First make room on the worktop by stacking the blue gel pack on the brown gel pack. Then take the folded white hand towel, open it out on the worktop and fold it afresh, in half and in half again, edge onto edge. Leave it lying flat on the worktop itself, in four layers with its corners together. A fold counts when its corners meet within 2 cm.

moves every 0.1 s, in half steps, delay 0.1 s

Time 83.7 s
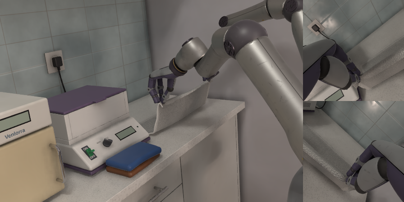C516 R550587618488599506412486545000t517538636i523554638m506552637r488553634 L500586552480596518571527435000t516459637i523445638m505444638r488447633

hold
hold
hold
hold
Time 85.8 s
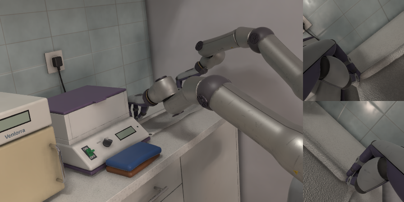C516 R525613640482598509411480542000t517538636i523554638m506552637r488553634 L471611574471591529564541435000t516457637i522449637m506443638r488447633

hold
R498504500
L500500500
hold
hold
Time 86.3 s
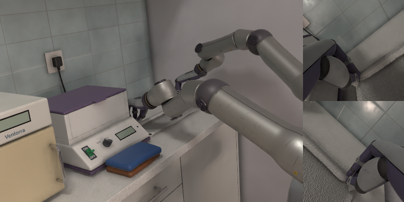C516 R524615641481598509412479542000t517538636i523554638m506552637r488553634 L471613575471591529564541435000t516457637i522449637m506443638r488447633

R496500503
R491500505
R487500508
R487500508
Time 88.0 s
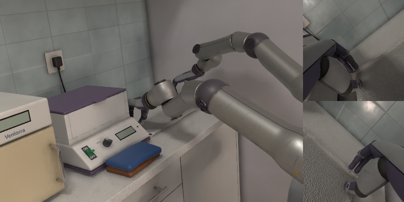C516 R521615642481598509412479542031t516527637i525575638m506575637r486575634 L471613575471591529564541435026t517470636i524427638m506427637r486427634

R500480498 L502480500
R502464498 L504464497
R506452497502502498500 L505452495
R507452495500508498500 L513450492
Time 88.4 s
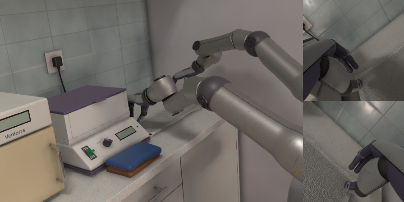C516 R522609642481598509412479542030t516528637i525575638m505575638r486575634 L471608574471591529564541435026t517470636i524427638m505427637r486426633

R507466493498518498500 L520462487498500498500
R505482495497526496500 L526474482
R508488497497532494500 L529482477495500497500
R506492497497536494500 L531486477
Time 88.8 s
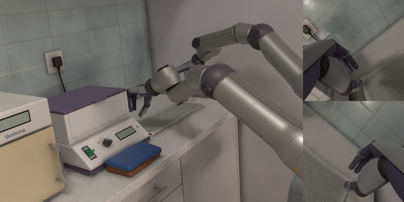C516 R523603641485598510418482555030t516528637i525575638m505575638r486575634 L476600571472592528564540435026t517470636i524427638m506427637r486426633

R506492497497536496500 L533486479497500496500
R505490493497534496500 L533486477497500496500
R505492495495534497500 L533486479495502497500
R503492495495536497500 L531486477495502497500
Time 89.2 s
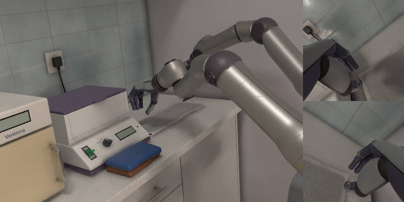C516 R525601640491599510434486574030t516528637i525575638m506575638r486575634 L483597566474593526565537434026t517470636i524427638m506427637r486426633

R506494497497536496500 L531486477
R506494499498534498500 L530486473497502496500
R506498499496536501500 L530484467
R504502499494536501500 L527484464495502497500
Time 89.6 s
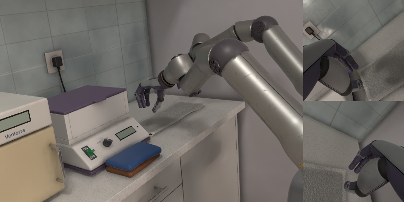C516 R526600639495599509456490589030t516528637i525575638m505575638r486575634 L490594561476594525565534432026t517470636i524427638m506427637r486426633

R504504499494534501500 L525484462
R504506499494534503500 L524484460498504498500
R504504497494534503500 L524482458498504498500
R504506497494534501500 L524484460497504496500
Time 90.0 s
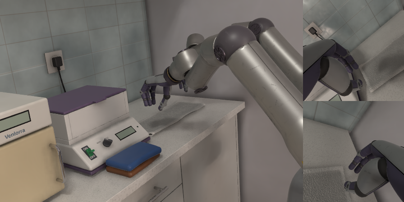C516 R527601639496600506481494598030t516528637i525575638m506575638r486575634 L495590552478595524564533430026t517470636i524427638m506427637r486426633

R506506497494534501500 L525484462497502496500
R504506499494534503500 L522484460495502497500
R504506499494534503500 L522482456496504499500
R504508499496534501500 L517484453498504498500
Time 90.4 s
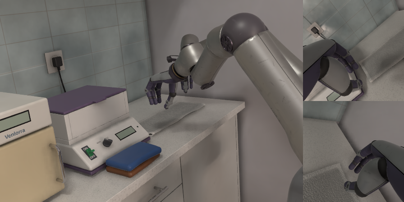C516 R528602638495600502507498600030t516528637i525575638m505575638r486575634 L501587544480595522563530428026t517470636i524427638m506427637r486426633

R504512497498536500500 L512486448498504498500
R502514498500534500500 L508488444497504496500
R500514498500534500500 L505488441
R502514500500534498500 L506490443498502498500
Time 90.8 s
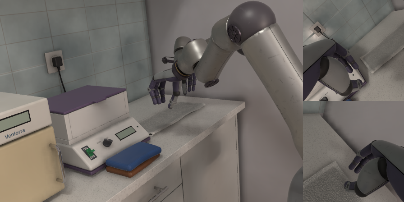C516 R529604638495600502532500595030t516528637i525575638m505575638r486575634 L503583532482596522561528426026t517470636i524427638m506427637r486426633

R502514500500534498500 L508488442498504498500
R502514500500530500500 L506490448498504498500
R500512500500524500500 L502494461498502498500
R502506500500514500500 L503496477498502498500
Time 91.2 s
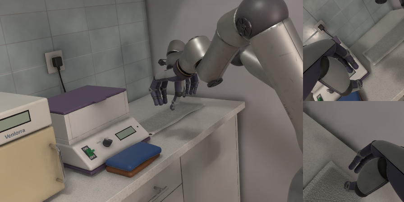C516 R530607638496600503554500584030t516528637i525575638m506575638r486575634 L504581520483596521560527425026t517470636i524427638m506427637r486426633

hold
hold
hold
hold
R500522500499504494500
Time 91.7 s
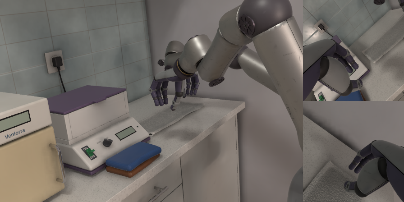C516 R530608638496600503558500582030t516528637i525575638m506575638r486575634 L505581518484597520560526424026t517470636i524427638m505427637r486426633

R502542500499506490500
R502546500499506492500
R502534502499504496500
R500528502
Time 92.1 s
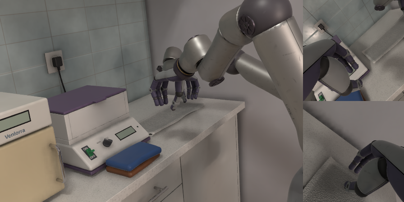C516 R530614637501600503560497580030t516528637i525575638m506575638r486575634 L505581518484597520560526424026t517470636i524427638m506427637r486426633

R500518500500500498500
R500508498
R500504500
hold
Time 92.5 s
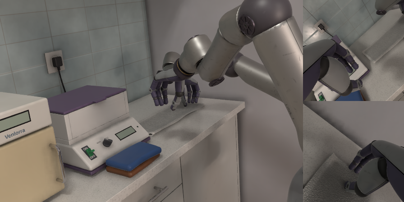C516 R530619638502600502561497579030t517529637i525575638m506575638r486575634 L505581518484597520560526424026t517470636i524427638m505427637r486426633

R500502500
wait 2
Rt500505500i500496500m500495500r501494500
hold
Rt500505500i500496500m500495500r501494500
Rt500505500i500496500m500495500r501494500
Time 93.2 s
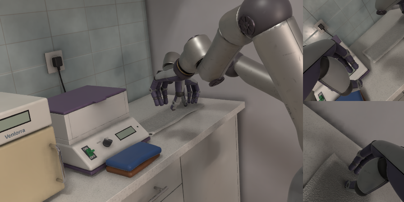C516 R530619638502600502561497579024t517531637i524572638m505571638r486571634 L505581518484597520560526424026t517470636i524427638m506427637r486426633

Rt500505500i500496500m500495500r501494500
Rt500505500i500496500m500495500r501494500
Rt500506500i500496500m500495500r501494499
Rt500506500i500496500m500495500r501494499
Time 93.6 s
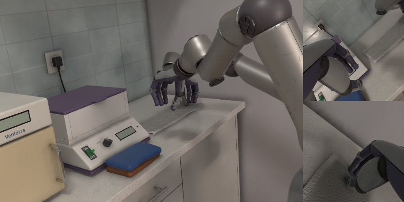C516 R530619638502600502561497579014t517536637i524567638m505566638r487564634 L505581518484597520560526424026t517470636i524427638m506427637r486426633

Rt500506499i500496500m500494499r501494500
Rt500507499i500495500m500494500
Rt500508499i500495500m500494499r500495500
Rt500502499i499494500m500493499
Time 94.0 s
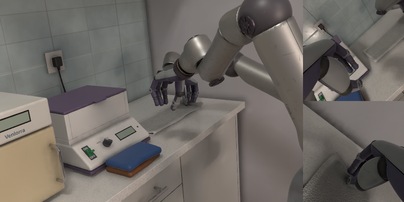C516 R530619638502600502561497579006t516539638i523563638m505561639r488557634 L505581518484597520560526424026t517470636i524427638m505427637r486426633

Ri499494500m500497499r500497500
Ri499493499
Rt500504499m500496498
Rt501515496i499492497m500493497
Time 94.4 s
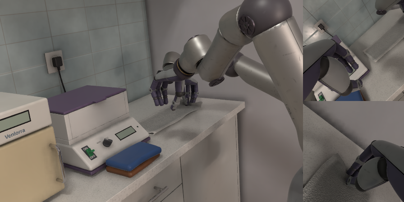C516 R530618638502600502561497579004t516538637i523558639m505559639r488553634 L505581518484597520560526424026t517470636i524427638m505427637r486426633

Rt503526491i499486494m500490496
Rt504534486i499482491m500489494
R500496498i498481491m500489494
R498484498498500502500
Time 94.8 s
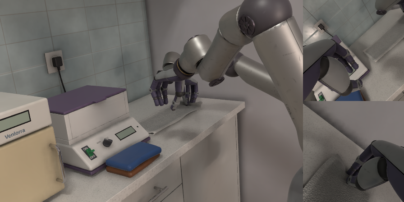C516 R530619638502600502561497579000t517541637i523558639m505557639r488553634 L505581518484597520560526424026t517470636i524427638m505427637r486426633

R495468493497500507500m500489494
R492452487497500509500
R489444483498500510500
R489452481498500510500
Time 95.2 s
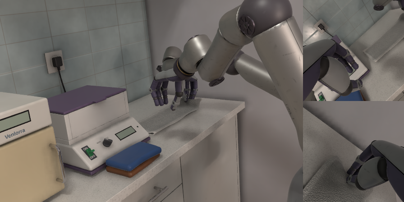C516 R529612636498600501561500579000t517542637i523558639m505557639r488553634 L505581518484597520560526424026t517470636i524427638m505427637r486426633

R492466485497500509500
R497486494499500504500
R500498500m500489494
R500500500
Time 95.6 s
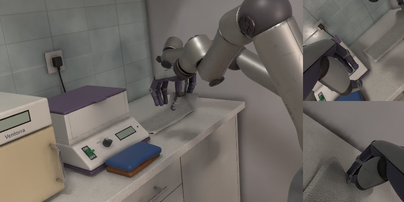C516 R527605633493600499561505579000t517542637i523558639m505557638r488553634 L505581518484597520560526424026t517470636i524427638m506427637r486426633

hold
hold
R493492491498500502500
R485482480499500506500
R472466464498500512500
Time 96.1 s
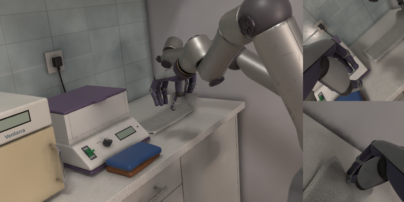C516 R527604632492600499561506579000t517542637i523558639m505557638r488553634 L505581518484597520560526424026t517470636i524427638m505427637r486426633

R464454451496502517500
R457452442494502517500
R452454436492500517500
R447468431492500517500
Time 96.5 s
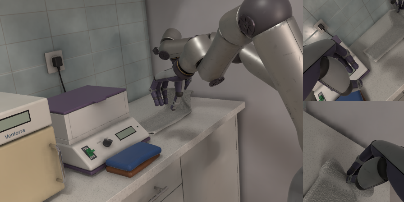C516 R519595622481598497560514579000t517542637i523558639m505557638r488553634 L505581518484597520560526424026t517470636i524427638m506427637r486426633

R445480427490502518500
R443496428488502516500
R443504430486500514500
R443518432482498513500
